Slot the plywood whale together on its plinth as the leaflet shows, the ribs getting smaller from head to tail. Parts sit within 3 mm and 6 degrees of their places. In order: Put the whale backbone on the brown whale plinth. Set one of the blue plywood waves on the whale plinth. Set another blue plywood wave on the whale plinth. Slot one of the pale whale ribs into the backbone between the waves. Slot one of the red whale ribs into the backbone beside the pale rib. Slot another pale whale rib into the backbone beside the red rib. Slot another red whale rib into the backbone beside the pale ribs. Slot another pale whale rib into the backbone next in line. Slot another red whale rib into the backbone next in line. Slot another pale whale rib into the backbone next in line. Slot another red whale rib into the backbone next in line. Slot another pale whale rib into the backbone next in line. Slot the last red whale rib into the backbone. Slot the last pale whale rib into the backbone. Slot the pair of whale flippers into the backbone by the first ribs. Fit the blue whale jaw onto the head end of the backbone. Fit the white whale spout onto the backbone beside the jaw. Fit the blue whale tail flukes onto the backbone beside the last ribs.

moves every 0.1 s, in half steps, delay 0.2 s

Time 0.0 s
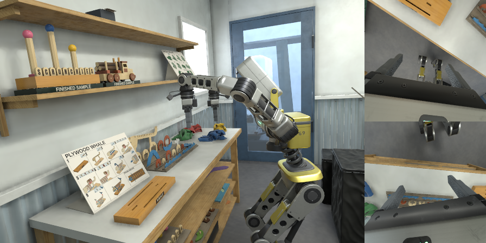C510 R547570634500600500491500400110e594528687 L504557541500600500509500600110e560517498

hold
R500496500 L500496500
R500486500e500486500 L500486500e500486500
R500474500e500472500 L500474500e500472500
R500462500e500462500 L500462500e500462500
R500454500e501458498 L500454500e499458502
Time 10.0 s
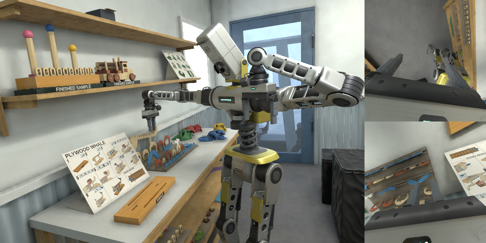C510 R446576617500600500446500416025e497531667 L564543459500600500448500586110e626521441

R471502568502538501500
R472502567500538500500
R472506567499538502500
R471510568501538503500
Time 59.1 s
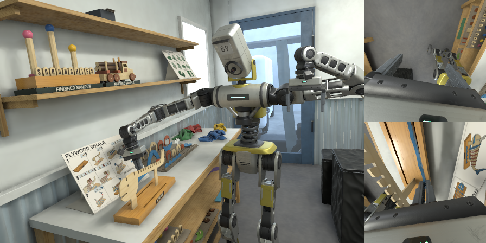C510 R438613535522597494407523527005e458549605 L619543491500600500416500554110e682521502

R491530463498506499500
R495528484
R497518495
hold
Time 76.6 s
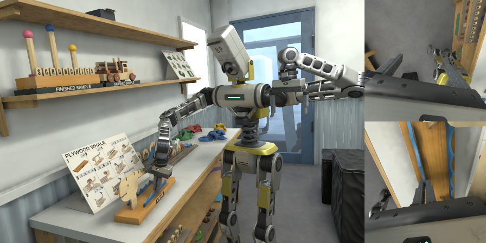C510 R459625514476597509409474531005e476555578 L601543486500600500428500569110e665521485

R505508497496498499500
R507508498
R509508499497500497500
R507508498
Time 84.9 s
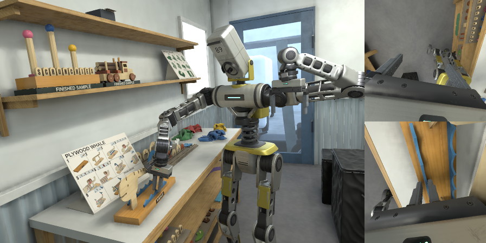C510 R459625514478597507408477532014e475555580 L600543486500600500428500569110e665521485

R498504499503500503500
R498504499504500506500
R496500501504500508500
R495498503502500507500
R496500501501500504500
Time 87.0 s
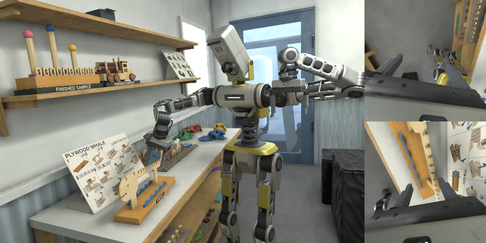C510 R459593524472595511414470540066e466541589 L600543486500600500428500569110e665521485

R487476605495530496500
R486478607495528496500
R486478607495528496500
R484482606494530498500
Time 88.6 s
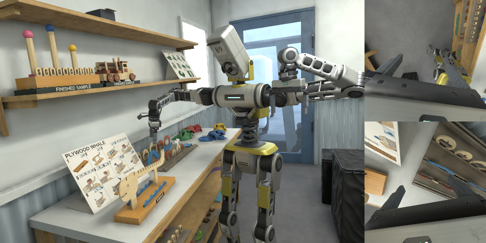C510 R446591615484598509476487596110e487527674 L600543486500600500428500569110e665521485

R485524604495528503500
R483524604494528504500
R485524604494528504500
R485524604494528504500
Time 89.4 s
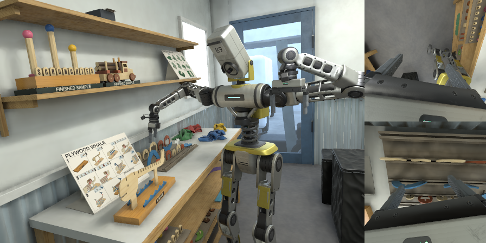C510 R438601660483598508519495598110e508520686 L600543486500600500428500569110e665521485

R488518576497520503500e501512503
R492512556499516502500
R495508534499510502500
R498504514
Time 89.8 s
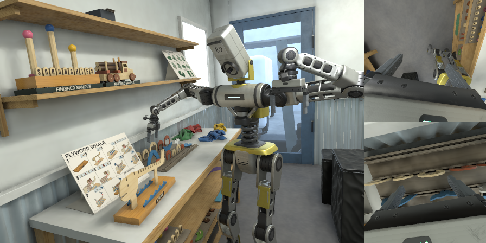C510 R435606680481598508536499593110e510523687 L600543486500600500428500569110e665521485

hold
hold
hold
hold
hold
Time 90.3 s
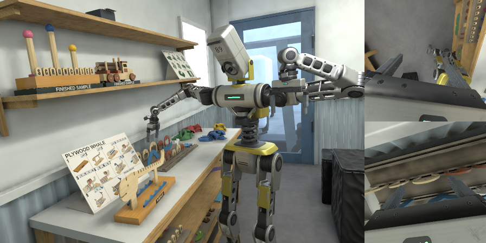C510 R434607685481598508540500591110e510523687 L600543486500600500428500569110e665521485

hold
R498512499
R498526499
R498542499
R498556499
R500562500
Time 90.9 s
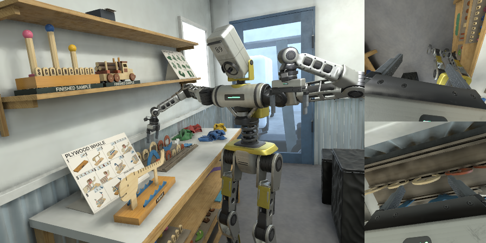C510 R434609684481598509540500592110e509524687 L600543486500600500428500569110e665521485

R500558500
R500546500e482516492
R500532500e487518496
R500518500e492510498
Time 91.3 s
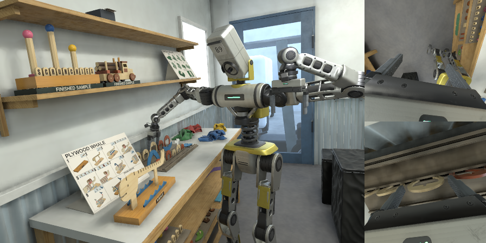C510 R434622684481598509540500591110e503527685 L600543486500600500428500569110e665521485

hold
hold
hold
R502498501500500500460
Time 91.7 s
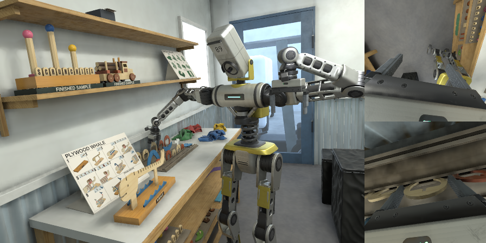C510 R434627684481598509540500591110e501529684 L600543486500600500428500569110e665521485

R502498501500500500460
R500500500500500500460
R498500499500500500490
R500500500500500500490
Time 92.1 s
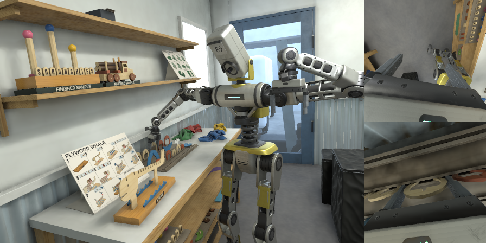C510 R434626684481598509540500591099e502529684 L600543486500600500428500569110e665521485

R500500500500500500490
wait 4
R500486500
R501466498
R501444496500498500500
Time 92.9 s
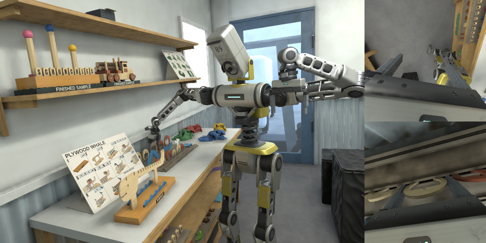C510 R434626684481598509540500591099e502529684 L600543486500600500428500569110e665521485

R502428488500496500500
R500426462500490500500
R503432434501484498500e517488506
R503446413501478498500
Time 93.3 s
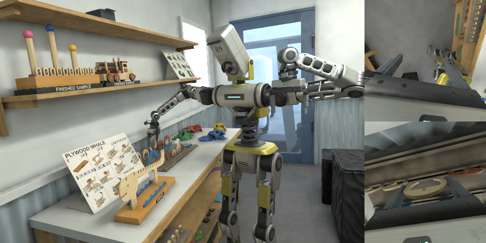C510 R434613682480598508538500592099e507525686 L600543486500600500428500569110e665521485

R503460402500474500500
R503470396500474500500
R503474394498474499500
R505478394498472499500
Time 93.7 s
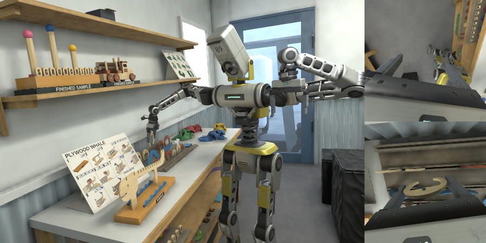C510 R435602663479598506522499598099e508522686 L600543486500600500428500569110e665521485

R505480394500472500500e463516484
R504482392500472500500
R502484391500472500500
R506486392500472500500
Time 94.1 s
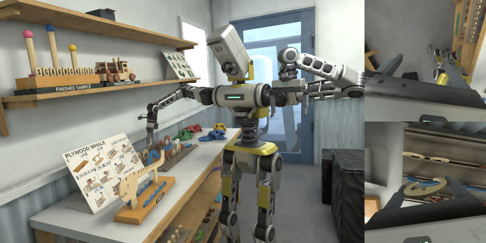C510 R436597640479598501501499600099e502523684 L600543486500600500428500569110e665521485

R505486394500472500500
R506486392498474499500
R504486392498474499500
R504486392500472500500
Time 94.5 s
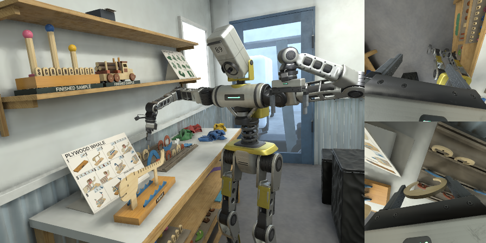C510 R437594616479598497480499598099e491526677 L600543486500600500428500569110e665521485

R504486392500472500500
R505486394500472500500
R505486394500472500500
R506486392500472500500
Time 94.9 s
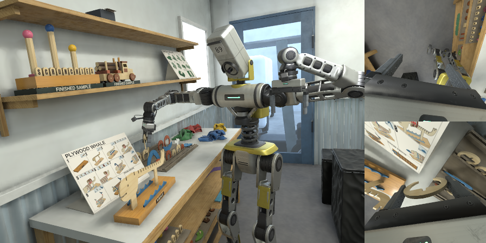C510 R438591593481598493461499592099e478531665 L600543486500600500428500569110e665521485

R504486392500472500500
R504486392500472500500e461506414
R506486392498474499500
R505484394497474501500
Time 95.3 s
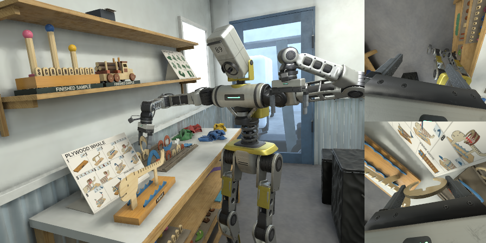C510 R439588569483598489442499582099e467536648 L600543486500600500428500569110e665521485

R505486394499472502500
R505486394500472500500
R506486392500472500500
R506486392499472502500
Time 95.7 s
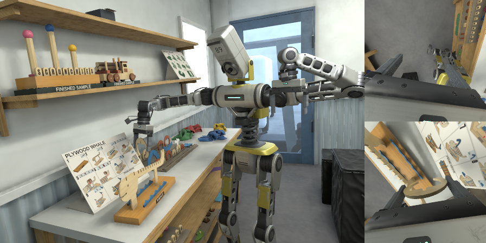C510 R441585546486598486426499568099e461536628 L600543486500600500428500569110e665521485

R506486392499472502500
R505486394499474502500
R505488396500474500500
R506492405500476500500
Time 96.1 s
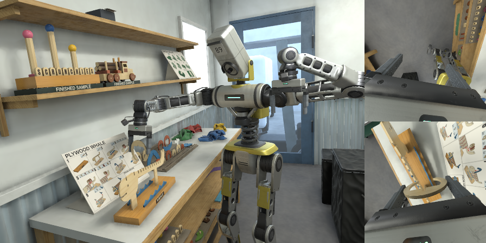C510 R442582523489598483414499551099e462536605 L600543486500600500428500569110e665521485

R505496415497478501500
R502504442497484501500
R499510466499492502500
R499510485499496502500
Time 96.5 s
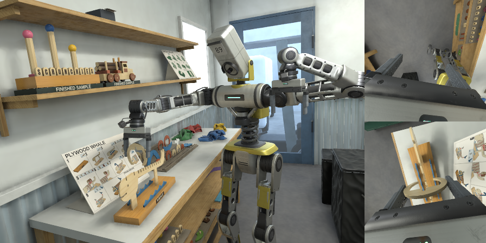C510 R443581503492598481406499535099e468534584 L600543486500600500428500569110e665521485

hold
hold
hold
hold
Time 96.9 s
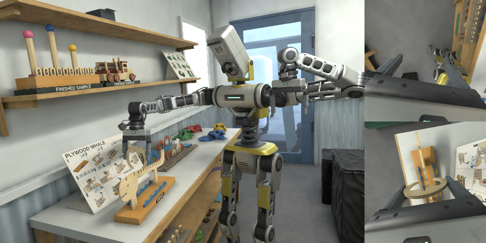C510 R443582500492598481405498532099e471534579 L600543486500600500428500569110e665521485

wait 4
R497512501499500496500
R497528503
R499546504499500497500
R499556502
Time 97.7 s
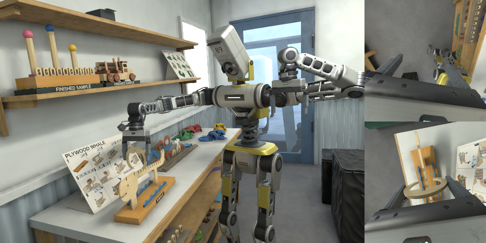C510 R443584500494598481405500533099e471534579 L601543486500600500428500569110e665521485

R500562500
R503560499
R502550501
R500538500
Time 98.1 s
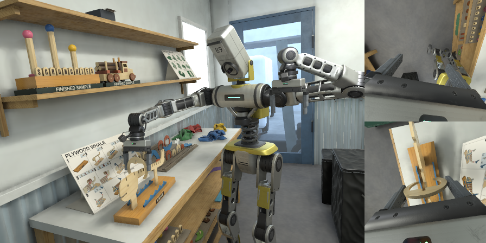C510 R443596501494598481405501532099e471540579 L600543486500600500428500569110e665521485

R500530500
R500526500
R500522500
R500522500
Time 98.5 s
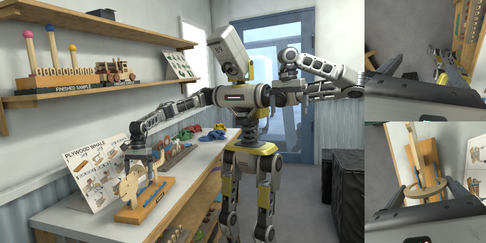C510 R443605501494598480405501532099e472544579 L600543486500600500428500569110e665521485

R500524500
R500522500
R500512500
hold
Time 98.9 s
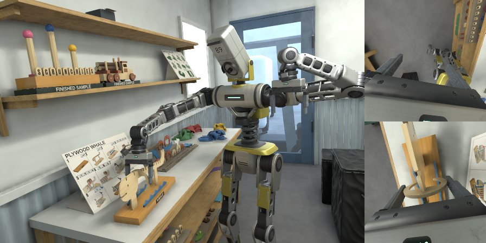C510 R443610501494598480405501532099e473547578 L600543486500600500428500569110e665521485

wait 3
R499502502501500498510
R499498502501500498509
R500484500
R500464500
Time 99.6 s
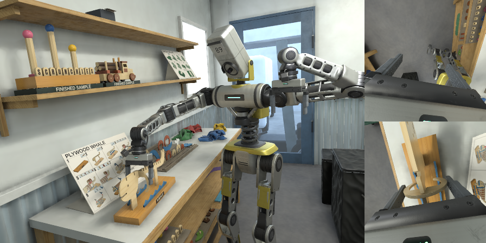C510 R443610501494598480405501532107e474547578 L600543486500600500428500569110e665521485

R500442500
R501428504500502500496
R500428532500508500500
R502444564500514500500
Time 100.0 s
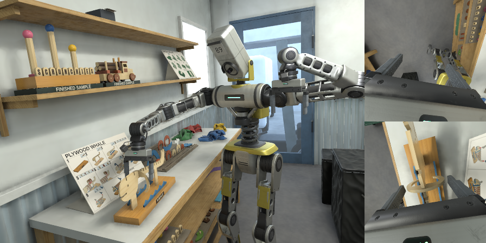C510 R443603501495598480405501532108e472544579 L600543486500600500428500569110e665521485

R504466590500518500500
R506482603500520500500
R506490609501522498500
R506492611501522498500
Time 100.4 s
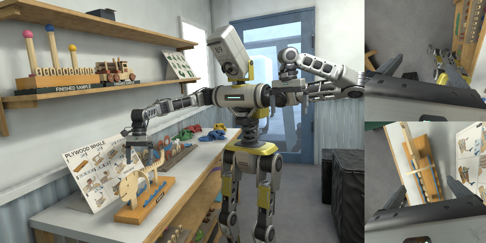C510 R443591513492598481409501541104e465539593 L600543486500600500428500569110e665521485

R506492611501522498500
R507492612503522499500
R508492610503522499500
R506492609501522498500
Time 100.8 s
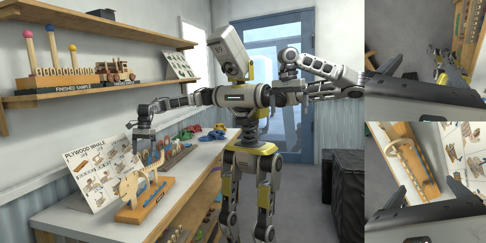C510 R445588536489598482417501555104e461539618 L600543486500600500428500569110e665521485

R506494611501522498500
R506496611502522501500
R506500609502522501500
R507506607501522498500
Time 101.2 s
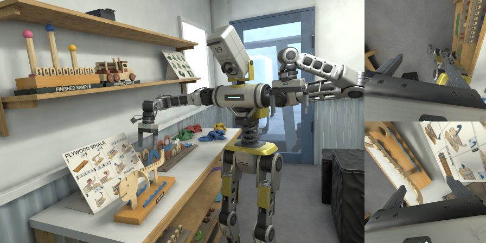C510 R446586560487598484427501568104e464536640 L600543486500600500428500569110e665521485

R507510607501522498500
R506512609500522500500
R506514609502522501500
R507514607503522499500
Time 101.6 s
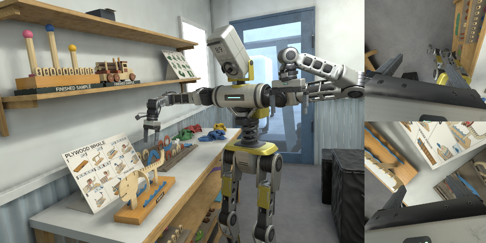C510 R447587584484598487439501579104e475532661 L600543486500600500428500569110e665521485

R507514607501522498500e576476563
R506514609500522500500e581482556
R507514607500522500500
R507514607502522501500
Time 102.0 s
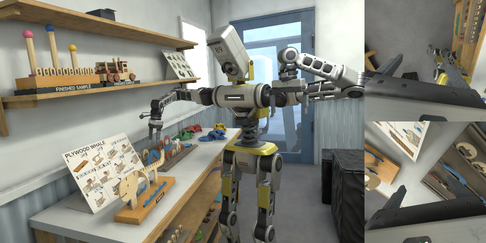C510 R449590608483598490453501588104e490526677 L600543486500600500428500569110e665521485

R506514609502522501500
R506514609500522500500
R506514609501522498500
R507514607503522499500e562494516
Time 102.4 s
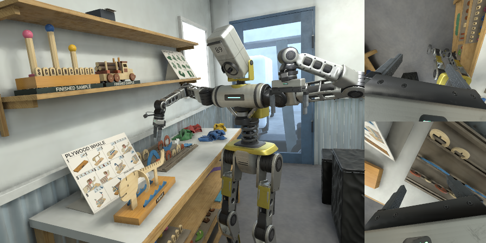C510 R450593631481598493469500595104e508521686 L600543486500600500428500569110e665521485

R507514607502522501500
R505514607500522500500
R506512609500522500500
R506512609502522501500e539502504
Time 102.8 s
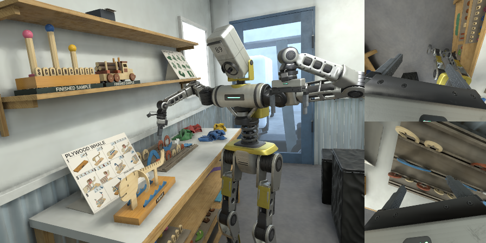C510 R451596655480598497485500599104e522519690 L600543486500600500428500569110e665521485

R507514607502522501500e532510504
R507514607500522500500e522512503
R507514607501522498500e514512502
R507514607503522499500e508516502
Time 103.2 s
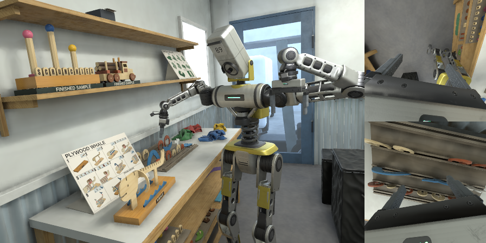C510 R453599678480598501502500600104e530520691 L600543486500600500428500569110e665521485

R507514607502522501500
R506514609500522500500
R506514609500522500500
R507514606502522501500
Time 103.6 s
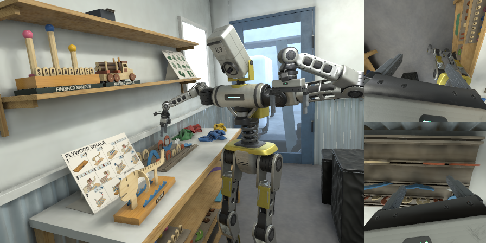C510 R454602702481598504518500598104e532523691 L600543486500600500428500569110e665521485

R506514597502520501500
R506514584502518501500
R505514563503514499500
R503512543502508501500
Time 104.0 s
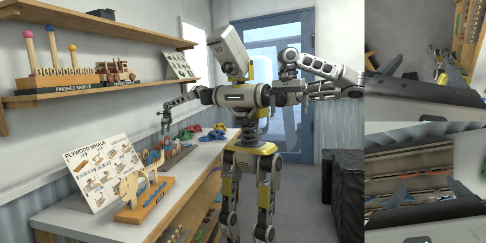C510 R456605725481598507534500594104e528529691 L600543486500600500428500569110e665521485

R501506523502504501500
hold
hold
hold
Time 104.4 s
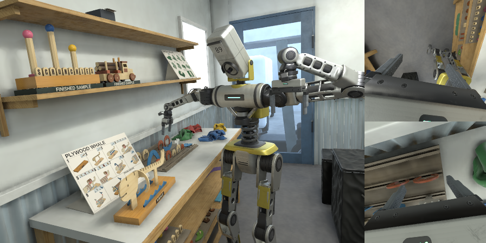C510 R457608735482598509540499592104e523532691 L600543486500600500428500569110e665521485

hold
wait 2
R498512499e498514499
R496526499499500502500
R497544497
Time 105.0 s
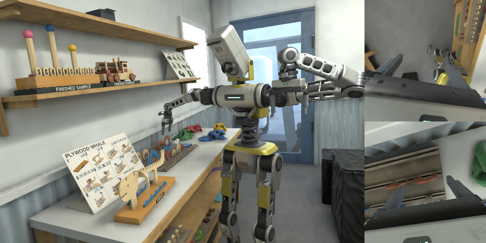C510 R457608735482598509540499591104e523532691 L600543486500600500428500569110e665521485

R498554499
R500558500
R500558500
R500548500
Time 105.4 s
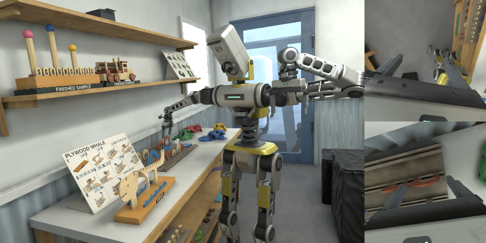C510 R456616734481598509540500591104e522538690 L600543486500600500428500569110e665521485

R500532500
R500516500
hold
hold
